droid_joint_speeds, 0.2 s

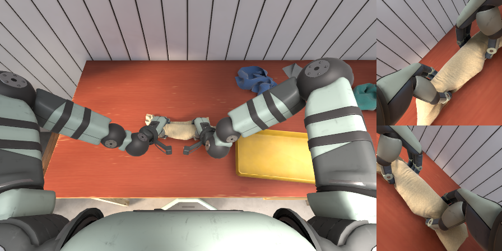R joints 95 15 44 120 29 63 -9, 433 -25 872, 17 22 -96, 98 10 19, 34, tips 13 13 105, 18 60 106, 3 59 106, -10 59 103. L joints 95 32 34 123 -8 58 -51, 437 86 871, 16 -21 -96, -97 16 -20, 32, tips 12 -16 105, 17 -62 105, 3 -59 106, -10 -59 102. Torso joints 801. Base. Head 0 62. Camera 119 1 1515, 47 0 -88, 0 -100 0

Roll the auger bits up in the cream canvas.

[0.00, 0.01, 0.03, -0.01, 0.05, -0.06, 0.02, 0.78, 0.000, -0.025, 0.001, 0.000, 0.003, 0.002, 0.000, 0.000, 0.001, 0.000, -0.004, 0.000, 0.01, 0.01, 0.00, 0.00, 0.03, -0.02, 0.03, 0.83, 0.000, -0.016, 0.000, 0.000, 0.004, 0.001, 0.000, -0.001, 0.001, 0.000, 0.003, 0.000, 0.000, 0.000, 0.000, 0.00, 0.00, 0.00]
